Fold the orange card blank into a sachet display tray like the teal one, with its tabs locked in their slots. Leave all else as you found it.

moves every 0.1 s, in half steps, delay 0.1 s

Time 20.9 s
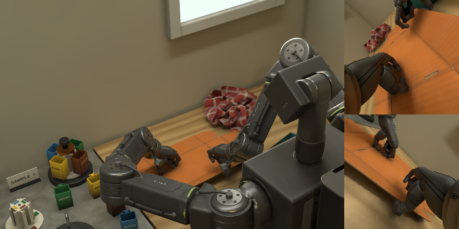C534 R518785602491598515446483582030t513509591i513568591m505537562r492534556l482533550e578693609 L479793608500600501425500434007t513475586i516447587m505463556r492466550l482466545e451728525

R461478560e534530524 Lm500500503r500500502l500501502
R460498563e524546525 L502518496t501506504r500500502
R461514560e513556523 Lm500500502r500500502
R469520549t500502499 Lt501506504i499493504l500500501
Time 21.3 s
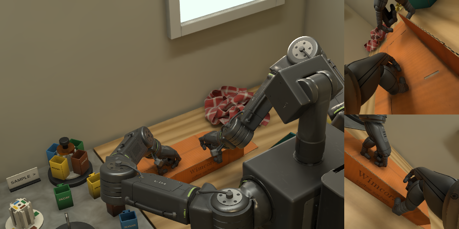C534 R511780613491599514446483582029t513510591i513568591m505537562r492534556l482533550e584699613 L479793608500600501425500434007t513475587i515447587m505463559r492466553l482467548e451728525

R482516532
R494494512 Lm500500501
R503460498 Lr500500501
R504440495 Lt501507504l501500501
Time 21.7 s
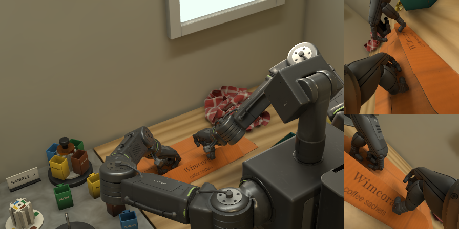C534 R508782618491599514446483582027t513512590i513568591m505537562r492534556l482533550e584702614 L479793608500600501425500434007t513475587i515446587m505464560r492466554l482467549e451728525

R499438498497500500500t500499500e518458491
R480454526488500491500e501468489
R451476568475500481500e476488488 L502514496
R425490603463500475500 L502506493
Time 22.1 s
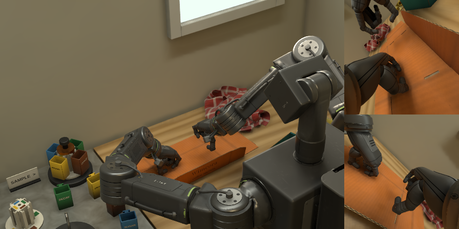C534 R507772619492599513446485583027t513512590i513568591m505537562r492534556l482533550e587695613 L479793608500600501425500434008t513475587i515446587m505464561r492466555l482467549e451728525

R411496621459500473500 L504492492
R418500603464500480500 L520484467
R436506564477498490500 L546486429e472468451
R447522520488498497500 L557492413m500500501e473464448
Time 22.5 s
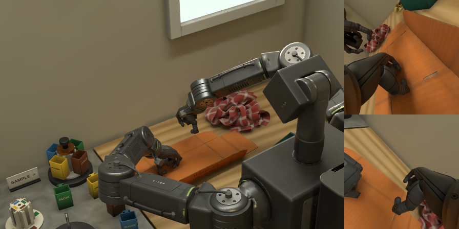C534 R494772637508599491446512583028t513512590i513568591m505537562r492534556l482533550e576701611 L480792607500600500425500434015t514480590i514441590m505464561r492466555l483467549e450727523

R443540485497500500500 L548498431r500500501l500500501e482476463
R428564462 L528510461m500500501e495498486
R409584447 L512526486
R417578448e418584442 L505528496
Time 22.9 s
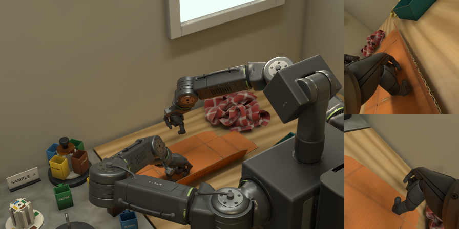C534 R484777638510598485446518582028t513512590i513568591m505537562r492534556l482533550e564710607 L488791595499600501425500434017t514482591i514440591m505464562r492466555l482467550e446722516

R448552462 Li499499501
Li499499502
hold
Li499500503
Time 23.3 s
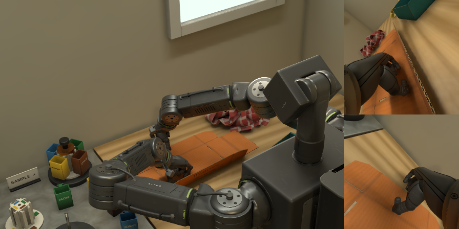C534 R473787631510598486446517582028t513512590i513568591m505537562r492534556l482533550e553721600 L488792595500600501425500434017t514481589i514439589m505464562r492466555l482467550e446723516

Lt500501503i499499504
hold
R503500500 Lt500501503
R503508500 Lt500501503i499498504
R504522502
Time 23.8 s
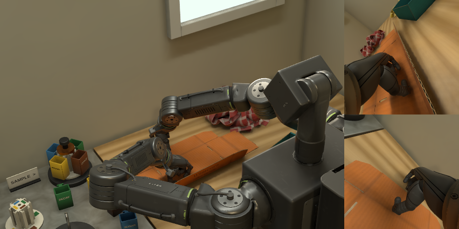C534 R473787631510599486446517583028t513512590i513568591m505537562r492534556l482533550e553721600 L488792595500600501425500434017t514482589i514440590m505464562r492466555l482467550e446723516

R504530499e504532502 Li499497505
R506524495
R510512490 Lt501501504
R514504482500498500500 Li499496505
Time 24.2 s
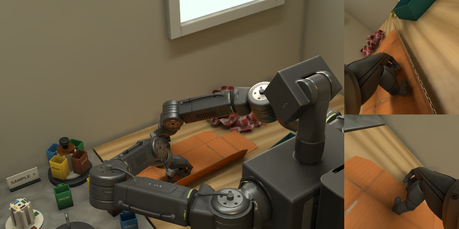C534 R474791630509599486446517583028t513512590i513568591m505537562r492534556l482533550e554724600 L488792595500600501425501434017t514482590i514441591m505464562r492466555l482467550e446723516

R515504481e521500517
R512502486i499500501 Li499495505
R508502491
R505500494 Li498494505
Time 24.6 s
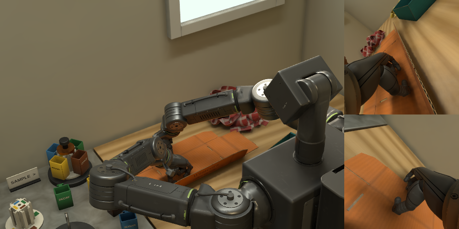C534 R475791628509599487445516582030t513512590i513572591m505537562r492534556l482533550e557724603 L488792595500600501425501434017t514482590i514441591m505464562r492466555l482467550e446723516

R505496496i500494501
R505490496i500493500 Li498493505
R505480496i500491500
R508470494i501490499
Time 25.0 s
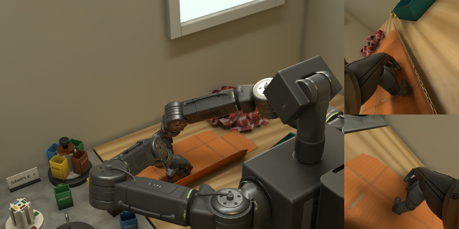C534 R476789627509599486445517582031t513512590i512574592m505537562r492534556l482533550e558723603 L488792595500600501425501434017t514482591i514441591m505464562r492466555l482467550e446723516

R510464490i501489498 Li498492505
R513462485i501487498
R512468483 Li498491505
R509476488i502485497 L500526497t501501503
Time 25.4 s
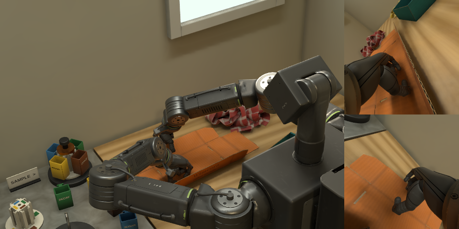C534 R477783626509599487445516582031t513512590i512573592m505537562r492534556l482533550e560719605 L488792595500600501425501434017t514482591i514441591m505464562r492466555l482467550e446723516

R506492508i502485497
R504510535i502485496 Li498490505
R520530558
R546548576i500499500
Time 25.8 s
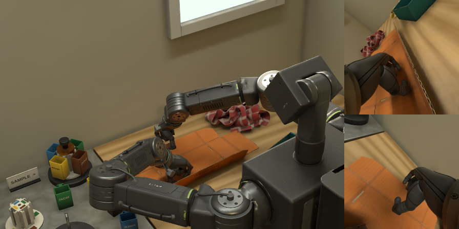C534 R478783629510599486446517582023t513512590i514558589m505537562r492534556l482533550e560720606 L488792595500600501425501434017t513481591i514440591m505464562r492466555l482467550e446723516

R566550576i499508502e549518531 Li498490505
R573544565i499509502
R564530544 Li498489504
R549516518i499503501
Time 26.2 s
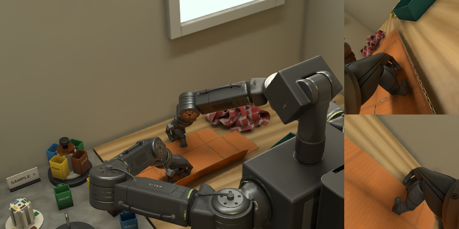C534 R489790641510599486445517582027t513512590i513567591m505537562r492534556l482533550e569723611 L488792595500600501425501434017t513481591i514440591m505464562r492466555l482467550e446723516

R535506496 Lt502503502
R527500482 Lt502503503
R520492480
R512480483 Li498489505
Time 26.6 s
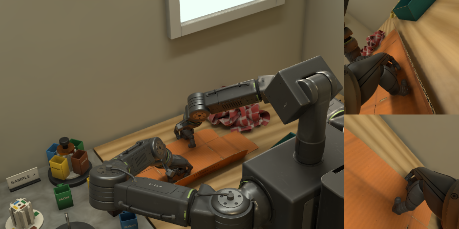C534 R494791639509599486445517582028t513512590i513568591m505537562r492534556l482533550e574722613 L488792595500600501425501434017t513481590i514440591m505464562r492466555l482467550e446723516

R511466484
R517452477i500499500 Lt502504503i498488505
R525448463i500498500
R533454452e537454509 Li497488505
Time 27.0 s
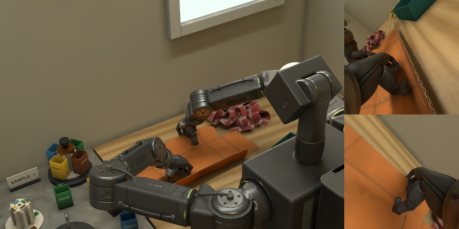C534 R496785636510599486446517582029t513512590i512570592m505537562r492534556l482533550e577718614 L488792595500600501425501434017t514481590i514440591m505464562r492466555l482467550e446723516

R539468445i501495499
R542486440i501493498
R542504440i501491498 Li497487505
R539520445i501488498
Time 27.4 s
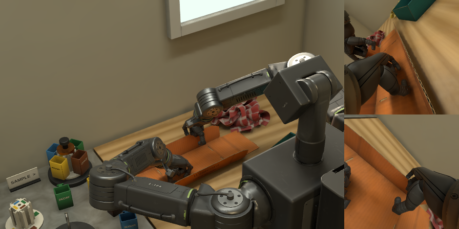C534 R503779625509599487446516582031t513512590i512576592m505535560r492534556l482533550e585710616 L488792595500600501425501434017t514481590i514440591m505464562r492466555l482467550e446723516

R528526461i502486498m500502503 Lt502505503
R517518479i501489498
R505486496e504486499
R496442508m500500499e502458493
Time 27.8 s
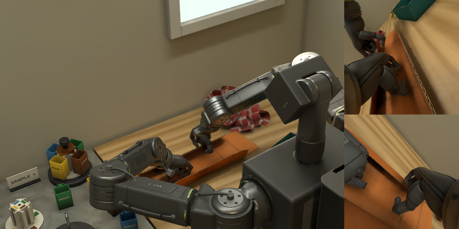C534 R507782620509599486446517582026t513512590i514563590m505537563r492534556l482533550e587711617 L488792595500600501425501434017t514482590i514440591m505464562r492466555l482467550e446723516

R494426512i500499500m500500499e504452492
R497440510501496502500i500501500e508462494 Lt503505504
R505466504504488505500i499505501
R515488496509478508500
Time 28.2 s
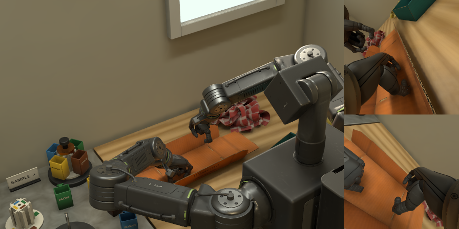C534 R506771621509599487444516582025t513512590i514562590m505537562r492534556l482533550e588705616 L488792595500600501425501434017t514482590i514440591m505464562r492466555l482467550e446724516

R529496488515464513500t500501500i499504501 Lt503505503i497486505
R541500481520450520500
R553502477522438526500i500500501
R560504474522430531500
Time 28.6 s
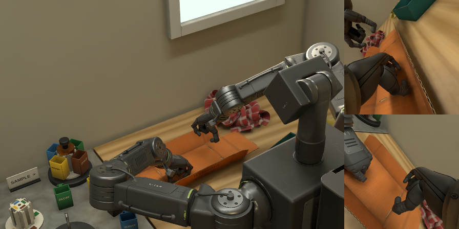C534 R512770619500600500423500564027t513512590i513567591m505537562r492534556l482533550e602705618 L488792595500600501425501434017t514482590i514440591m505464562r492466555l482467550e446723516

R565504470520426535500t500501500i500499500e640536498
R568502468518424539500e643536486
R570504466512422541500e635526475
R572506465507422542500e611502467
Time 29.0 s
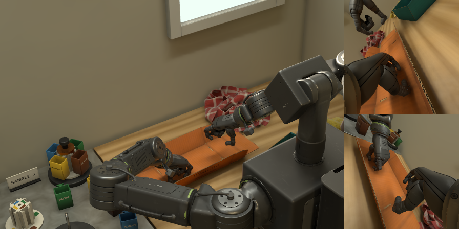C534 R523771613477597506406476524025t513513590i513566591m505537562r492534556l482533550e625711616 L488792595500600501425501434017t514482590i514440591m505464562r492466555l482467550e446723516

R567504469501426544500
R562500475499432544500e539452475 Lt503505503
R555498480495440539500e525470483 Li497485505
R543504484494456522500e518494491
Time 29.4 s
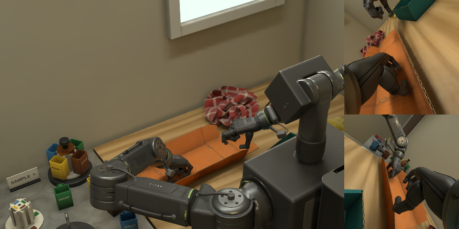C534 R532770608452588493414452485025t513513590i513566591m505537562r492534556l482533550e636706611 L488792595500600501425501434017t514482590i514440591m505464562r492466555l482467550e446724516

Re508502497
Lt503505502
hold
hold
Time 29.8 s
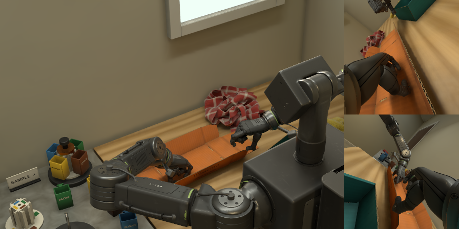C534 R536771606450586486418448477025t513513590i513566591m505537562r492534556l482533550e637706611 L488792595500600501425501434018t514482590i514440591m505464562r492466555l482467550e446724516

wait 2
Lt503504502
R497502500 Li497484505
hold
Lt503504501
hold
